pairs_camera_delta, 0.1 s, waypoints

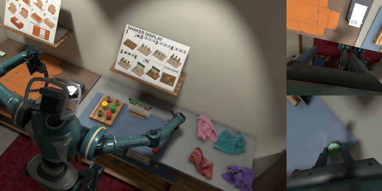R 183 235 1821, -27 43 86, 81 -39 45, 40. L -677 -124 1643, -12 63 77, 91 37 -16, 110. Base. Camera 1566, 12 -63 -77

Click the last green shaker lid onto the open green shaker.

R: position x=-50 y=-21 z=-14 rotation rx=-0.1 ry=+0.2 rz=-0.1 grip=-10 | L: position x=+1 y=+0 z=+0 | base forward=+0 left=+0 turn_left=+0.0
